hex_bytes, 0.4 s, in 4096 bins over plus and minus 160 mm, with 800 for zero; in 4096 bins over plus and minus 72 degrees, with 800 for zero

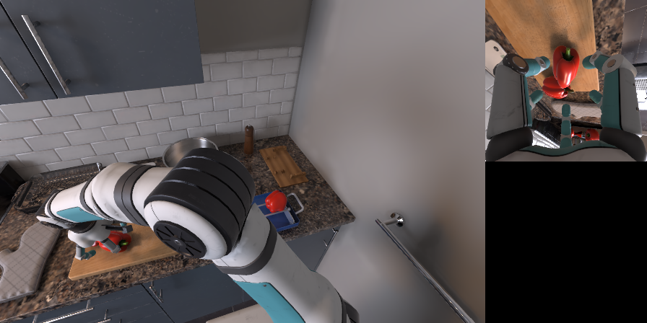R -431 616 347, -19 94 28, -83 0 -56, 91, tips 0 -54 147, 51 -17 146, 31 43 147, -32 44 147, -51 -17 147. Base. Head -16 41. Camera 1677, 0 66 75, 100 0 0

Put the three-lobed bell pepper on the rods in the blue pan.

7FE7F99B97FD7EE8015928007B180083C7E57FB82D83A8007DA83E7FD7B27E7800800800800800800
